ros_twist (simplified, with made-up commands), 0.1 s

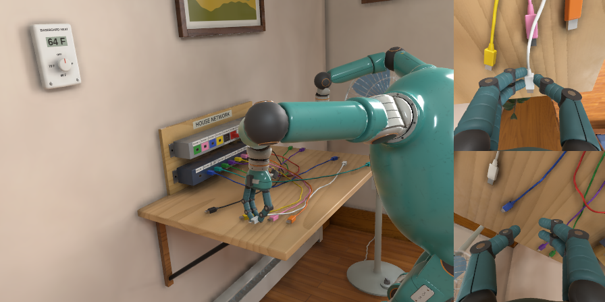R 518 -302 124, 10 -7 -99, 72 69 2, 29, tips 0 -24 146, 12 23 147, -12 23 146. L 373 352 40, 3 11 -99, -99 14 -2, 8, tips 0 14 145, 12 -11 146, -12 -13 147. Base. Camera -300 1178 553, 66 -70 -27, -74 -66 -9

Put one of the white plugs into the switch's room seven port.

right_twist: {linear: {x: 0.000, y: 0.000, z: 0.000}, angular: {x: 0.00, y: 0.00, z: 0.00}}
right_gripper: {position: 0.029}
right_thumb: {thumb_x: 0.000, thumb_y: 0.000, thumb_z: 0.000}
right_index: {index_x: 0.000, index_y: 0.000, index_z: 0.000}
right_middle: {middle_x: 0.000, middle_y: 0.000, middle_z: 0.000}
left_twist: {linear: {x: 0.123, y: -0.054, z: -0.003}, angular: {x: 0.04, y: -0.05, z: -0.68}}
left_gripper: {position: 0.000}
left_thumb: {thumb_x: 0.000, thumb_y: 0.000, thumb_z: 0.000}
left_index: {index_x: 0.000, index_y: 0.000, index_z: 0.000}
left_middle: {middle_x: 0.000, middle_y: 0.000, middle_z: 0.000}
cmd_vel: {linear: {x: 0.000, y: 0.000}, angular: {z: 0.00}}
